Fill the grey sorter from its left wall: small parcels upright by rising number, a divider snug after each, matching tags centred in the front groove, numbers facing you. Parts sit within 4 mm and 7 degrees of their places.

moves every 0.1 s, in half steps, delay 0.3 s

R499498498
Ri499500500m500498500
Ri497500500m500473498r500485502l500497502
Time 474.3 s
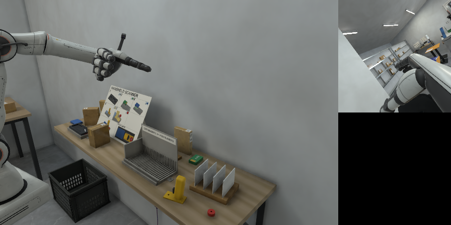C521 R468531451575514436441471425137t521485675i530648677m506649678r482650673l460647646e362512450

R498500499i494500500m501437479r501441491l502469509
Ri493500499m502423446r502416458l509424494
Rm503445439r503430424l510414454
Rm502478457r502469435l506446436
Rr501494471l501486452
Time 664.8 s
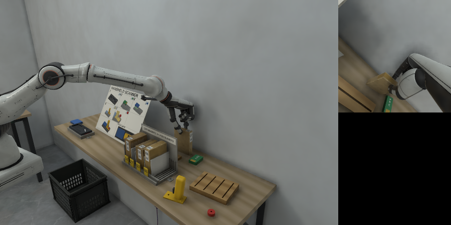C521 R515626532522597486567495574007t522546677i522587678m509562598r487557588l470556579e381547496

R494470498500502500500m500500496r500501496l500501497
R485446494500508500500m500500496l500501497
R478430490500516500500
R473424491501524498500m500501497r499502498l500501498
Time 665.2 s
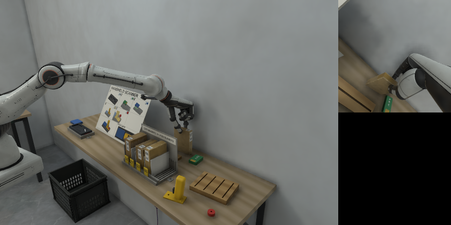C521 R514624532522597486568495573007t522546677i523587678m509562593r486558583l470558575e380546496

R473434491500532500500
R475442491498536501500
R478446490498536501500m500501500r500502499
R477450492498536501500
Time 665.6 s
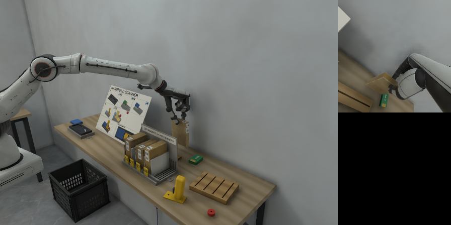C521 R509609530520597484579493561008t522546677i523587678m510563589r486559580l469559572e372537497

R476448490496538501500
R476448490496536499500
R474450487496536499500
R473452485496538501500
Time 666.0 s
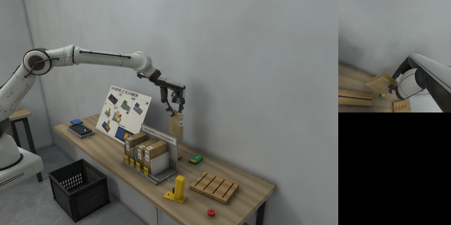C521 R505599528514597479593494537008t522546677i523587678m510564589r486561579l469559572e366532499

R473454487496538501500
R471454484496536501500
R470456482498536501500
R468458479498536501500
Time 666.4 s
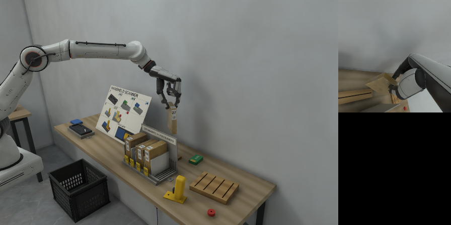C521 R500589525508596475599494510008t522546677i523587678m510564589r486561579l469559572e363529501

R466462479498538501500
R462466480495538503500
R460470477495536503500
R459474475497536503500
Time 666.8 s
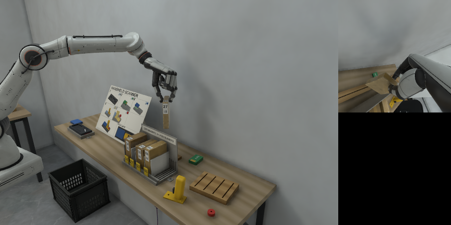C521 R493580520502596474598494483008t522546677i523587678m510564589r486561579l469559572e361528503

R458478472497538503500
R456484470497538503500
R454492469497538503500t502515496
R455500467497536503500
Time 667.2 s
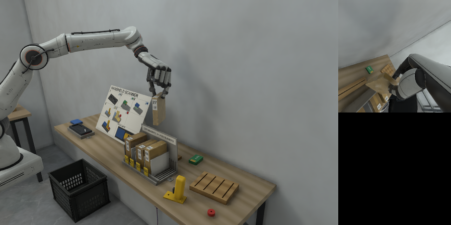C521 R484574515494596474590494457008t522546677i523587678m510564589r486561579l469559572e361528505

R452508469497536505500
R445524465498530506500
R443540466499520504500
R452554479497512503500
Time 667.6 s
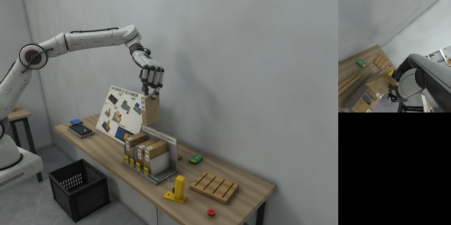C521 R475574509486596476575494434008t522546677i523587678m510564589r486561579l469559572e360528505

R466562495
R484556506
R494534507499502502500
R497514505
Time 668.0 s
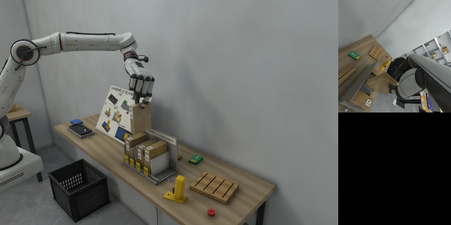C521 R465586504483596477568495427008t522546677i523587678m510564589r486561579l469559572e353523502

R498502501
hold
hold
hold
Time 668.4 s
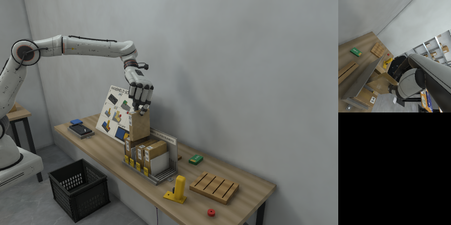C521 R465590506482596477567495426008t522546677i523587678m510564589r486561579l469559572e354523503

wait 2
R496500499
R496504499499498498500
R496508499
R496508501
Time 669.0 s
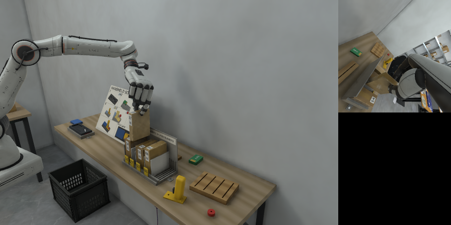C521 R465591506482596477567495426008t522546677i523587678m510564589r486561579l469559572e354523503

R496508501
R498508499
R498508499
R498508499
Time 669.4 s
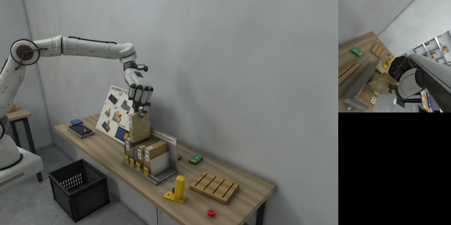C521 R464593506483596476568494427008t522546677i523587678m510564589r486561579l469559572e354523503

R496508499
R496510499
R498510499
R498508499
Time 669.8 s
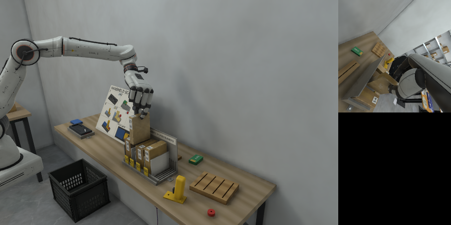C521 R465595506483596476568494427008t522546677i523587678m510564589r486561579l469559572e354523503

R498508499
R498508499
R498510499
R497508497
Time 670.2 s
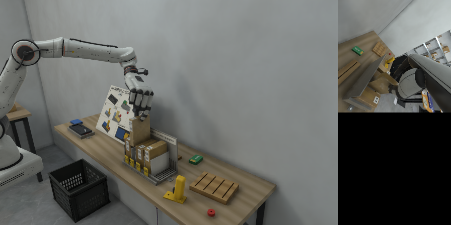C521 R465598506483596476568494427008t522546677i523587678m510564589r486561579l469559572e354523503

R497508497
R496508499
R498510499
R498510499
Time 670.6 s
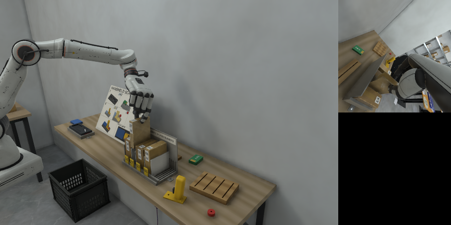C521 R465600505483596476568494427008t522546677i523587678m510564589r486561579l469559572e354524503

R498508499
R496508499
R496506499
hold
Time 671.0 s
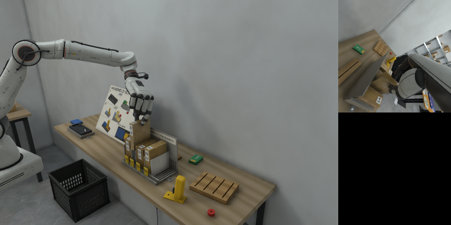C521 R465603506483596476568494427008t522546677i523587678m510564589r486561579l469559572e355524504

hold
R498496499
hold
R498502499
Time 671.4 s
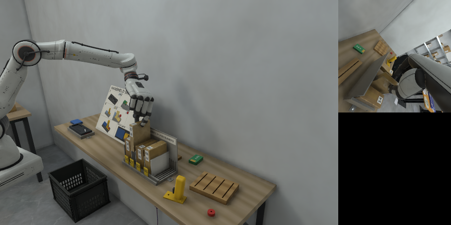C521 R464604505483596476568494427008t522546677i523587678m510564589r486561579l469559572e355524504

R496510499501500498500
R496522499
R496534499503500497500
R498542499503500495500
R498542499503500495500
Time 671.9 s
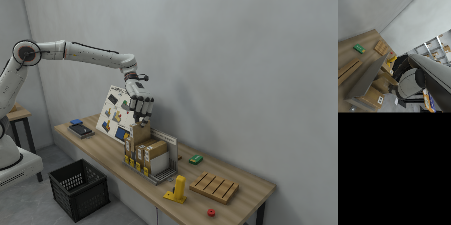C521 R465606505483596476568494427008t522546677i523587678m510564589r486561579l469559572e355524504

R498536499503500497500
R498530499503500497500
R498522499
R498516499
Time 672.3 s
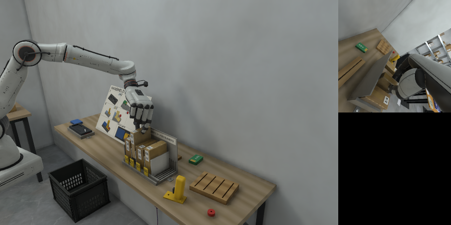C521 R465615506486597478568494427008t522546677i523587678m510564589r486561579l469559572e356524504

R498512499499500502500
R498508499
R498504499498500501500
Rt504515496
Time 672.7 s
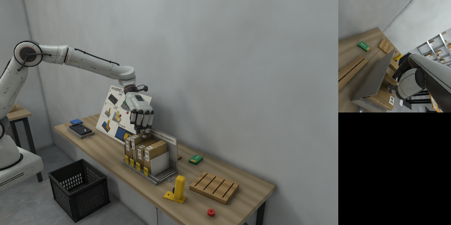C521 R465620506487597479568494427008t522546677i523587678m510564589r486561579l469559572e356525504

hold
hold
Rt502507498i501493498
Rt499500500i500499500
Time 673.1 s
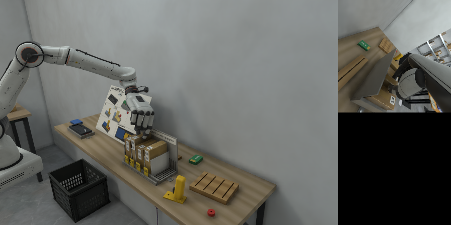C521 R465621506485597478568494427008t521547677i523587678m510564589r486561579l469559572e357526504

R496502499t500499500i500501500
R496500499t500498500i500501500
Rt500497500i500501499
Rt500496500i500502499
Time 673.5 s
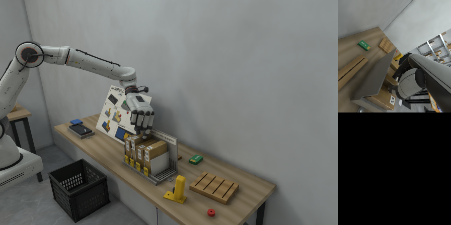C521 R465621506485597478568494427009t521546677i522589679m510564589r486561579l469559572e357526504

Rt500493500i499504499m500497504r500500504l501498505
Ri499503500m500499505r500498505l500498504
R498498499t500494501i499501501m499499510r500497510l501497508
R498488499t501495501i500499500m499500506l500499505
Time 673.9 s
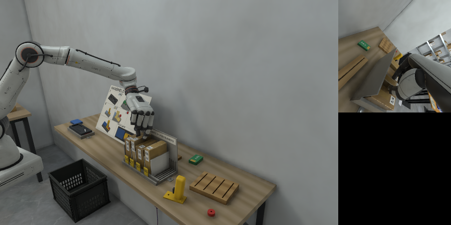C521 R465621506485596478568494427012t521545676i522591678m510564589r486561579l469559572e357526504

R496476499m500500503r500500505
R491462494t500501500m500498505r500500503l501500502
R481454485r500500503l501500502
R465450468t500503500m500499505l501500502
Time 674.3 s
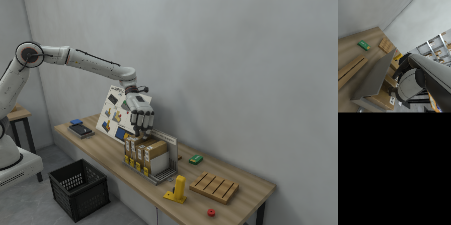C521 R465620506485596478568494427018t521538677i522594678m509562598r486558589l469556580e357526504

R450448454r500499502l500500503
R444446446t500501500m500501502
R444446446m499501502
R449452451m499501502
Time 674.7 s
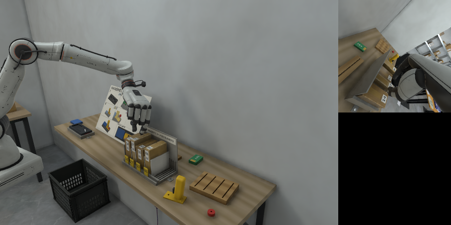C521 R461611502486597478568493427016t522539677i522593678m509560602r486558592l470556582e351521501

R455458459m500501501
R468470471m500501501
R480482482
R490492491
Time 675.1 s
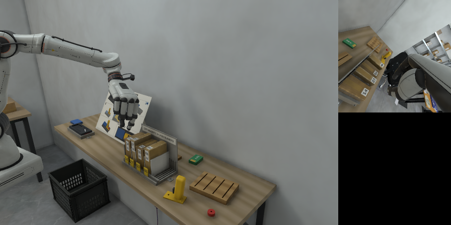C521 R449599490486597479568493427016t522540677i522593678m509561605r486557594l469556585e334513493

R497496497
hold
hold
hold
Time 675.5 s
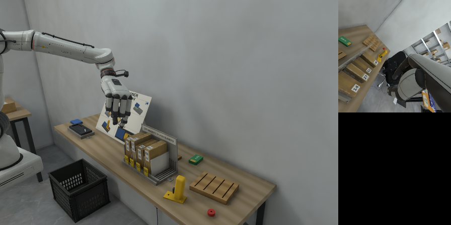C521 R445596487486597478568494427016t522540677i522593678m509561605r486557594l469556585e331512492

hold
hold
R500500500
hold
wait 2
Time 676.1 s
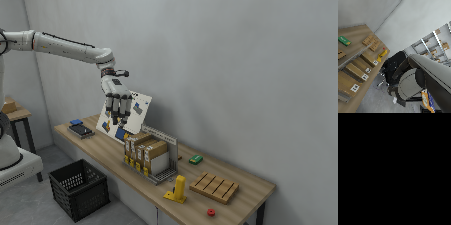C521 R445596487485596478568494427016t522540677i522593678m509561605r486557594l469556585e332512492

hold
hold
Rm499500500
hold
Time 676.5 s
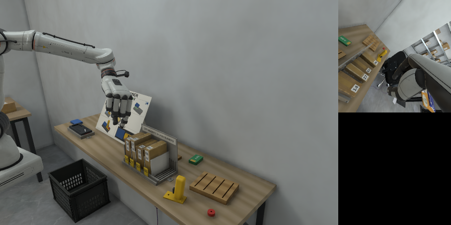C521 R445596487485596478568494427016t522540677i522593678m509561605r486557594l469556585e332512492

hold
hold
Ri501500500
hold
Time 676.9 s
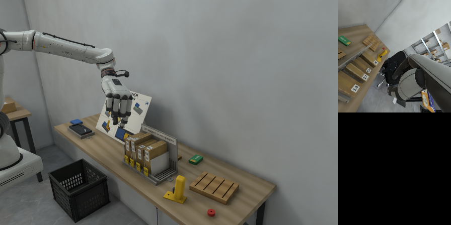C521 R445596487485596478568494427016t522540677i522593678m508561605r486557594l469556585e332512492

hold
Rm499500500
hold
hold
Rm499500500
hold
Ri501500500
hold
hold
Ri501500500
Rm499500500
hold
hold
hold
hold
hold
hold
hold
Rm499500500
Ri501500500
hold
hold
hold
hold
Rm499500500
hold
hold
hold
Ri500501500
Rm499500500
Ri501501500
hold
Rm499500500
hold
hold
Rm499500500
hold
Ri501500500
Rm499500500
hold
Rm499500500
hold
Rm499500500
hold
hold
Ri501500500m499500500
hold
hold
Ri499500500
hold
hold
Rr499500500
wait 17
Rr501500500
hold
hold
hold
hold
hold
Rr499500500
hold
hold
hold
hold
hold
hold
hold
hold
hold
hold
hold
Rr501500500
hold
hold
hold
hold
hold
Rr499500500
hold
hold
hold
hold
hold
hold
hold
hold
hold
Rr501500500
hold
hold
hold
hold
hold
hold
Rr499500500
hold
hold
hold
hold
hold
hold
hold
hold
Rr501500500
hold
hold
hold
hold
hold
hold
hold
Rr499500500
hold
hold
hold
hold
hold
hold
hold
hold
Rr501500500
done
